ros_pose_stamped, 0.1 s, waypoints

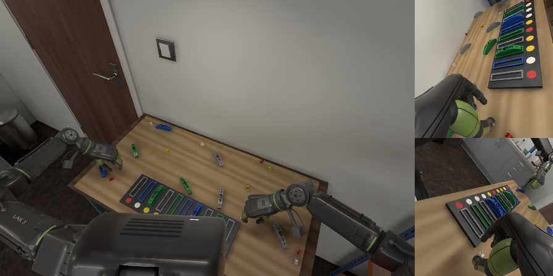R 353 -116 96, 1 5 -100, -28 96 5, 15, tips 15 25 124, 15 69 125, 7 43 74, -10 41 66, -21 39 59. L 381 480 96, 2 -4 -100, -45 89 -5, 15, tips 15 -26 124, 15 -68 125, 6 -43 74, -10 -40 66, -22 -39 60. Base. Camera 8 -79 883, 63 23 -74, 33 -94 -1
right_pose: {position: {x: 0.3526, y: -0.1161, z: 0.0964}, orientation: {x: -0.141, y: 0.990, z: 0.026, w: 0.007}}
right_gripper: {position: 0.0155}
right_thumb: {thumb_x: 0.0154, thumb_y: 0.0254, thumb_z: 0.1241}
right_index: {index_x: 0.0154, index_y: 0.0685, index_z: 0.1255}
right_middle: {middle_x: 0.0067, middle_y: 0.0433, middle_z: 0.0742}
right_ring: {ring_x: -0.0100, ring_y: 0.0406, ring_z: 0.0658}
right_little: {little_x: -0.0214, little_y: 0.0390, little_z: 0.0594}
left_pose: {position: {x: 0.3812, y: 0.4800, z: 0.0958}, orientation: {x: -0.231, y: 0.973, z: -0.023, w: 0.002}}
left_gripper: {position: 0.0145}
left_thumb: {thumb_x: 0.0153, thumb_y: -0.0259, thumb_z: 0.1244}
left_index: {index_x: 0.0152, index_y: -0.0677, index_z: 0.1253}
left_middle: {middle_x: 0.0061, middle_y: -0.0433, middle_z: 0.0741}
left_ring: {ring_x: -0.0101, ring_y: -0.0401, ring_z: 0.0659}
left_little: {little_x: -0.0217, little_y: -0.0393, little_z: 0.0596}
base: {forward: 0.0000, left: 0.0000, turn_left: 0.000}

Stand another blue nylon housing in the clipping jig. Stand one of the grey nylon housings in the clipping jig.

right_pose: {position: {x: 0.3602, y: -0.1895, z: 0.0943}, orientation: {x: -0.220, y: 0.975, z: 0.025, w: 0.000}}
right_gripper: {position: 0.0157}
right_thumb: {thumb_x: 0.0154, thumb_y: 0.0255, thumb_z: 0.1241}
right_index: {index_x: 0.0157, index_y: 0.0684, index_z: 0.1255}
right_middle: {middle_x: 0.0066, middle_y: 0.0433, middle_z: 0.0744}
right_ring: {ring_x: -0.0102, ring_y: 0.0406, ring_z: 0.0639}
right_little: {little_x: -0.0211, little_y: 0.0390, little_z: 0.0596}
left_pose: {position: {x: 0.3897, y: 0.5471, z: 0.0960}, orientation: {x: -0.324, y: 0.946, z: -0.022, w: 0.003}}
left_thumb: {thumb_x: 0.0154, thumb_y: -0.0257, thumb_z: 0.1243}
left_index: {index_x: 0.0151, index_y: -0.0674, index_z: 0.1253}
left_middle: {middle_x: 0.0066, middle_y: -0.0437, middle_z: 0.0732}
left_ring: {ring_x: -0.0102, ring_y: -0.0403, ring_z: 0.0655}
left_little: {little_x: -0.0210, little_y: -0.0395, little_z: 0.0591}
base: {forward: 0.0000, left: 0.0009, turn_left: 0.000}
